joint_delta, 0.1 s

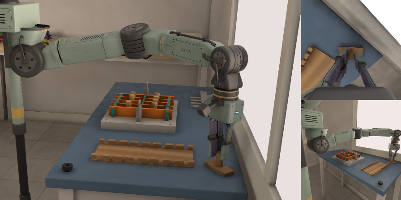R joints -3 103 101 54 -107 -89 -89, 839 -266 55, 0 0 -100, 63 -78 0, 18. Torso joints 603. Base. Camera 728 -1208 468, -8 95 -29, 99 9 4

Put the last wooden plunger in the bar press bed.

R500502498499499497500490 B500500500
